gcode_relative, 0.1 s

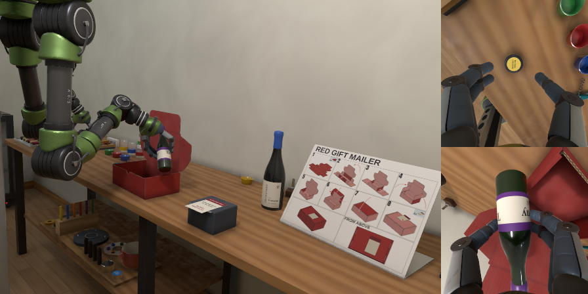R 476 -121 181, 53 1 -85, -57 74 -34, 45, tips 0 -32 145, 12 31 147, -12 29 146. L 428 576 123, 10 18 -98, 87 -50 0, 69, tips 0 44 146, 12 -42 147, -12 -43 147. Base. Camera -256 -1222 463, 67 72 -19, 74 -67 7

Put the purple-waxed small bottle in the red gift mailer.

T1 G91 G1 X-1.5 Y10.9 Z-5.9 A-6.3 B1.8 C3.2 S29.6
T2 G91 G1 X0.0 Y0.0 Z0.0 A0.0 B0.0 C0.0 S70.0
